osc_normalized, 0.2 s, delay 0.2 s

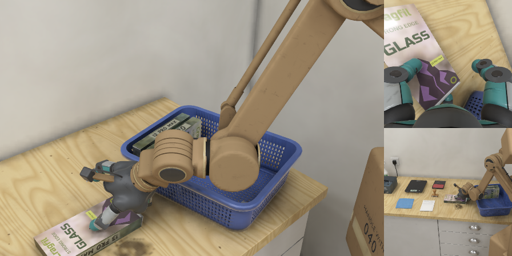R 710 -49 52, 63 -27 -73, -25 -96 14, 97, tips 0 -61 120, 50 29 121, -50 29 120. Camera 518 582 625, 4 -85 -53, -100 -5 1

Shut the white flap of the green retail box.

[0.005, 0.013, 0.002, -0.016, 0.008, 0.010, -0.11, 0.000, 0.021, 0.000, -0.016, -0.009, -0.002, 0.020, -0.009, -0.002]
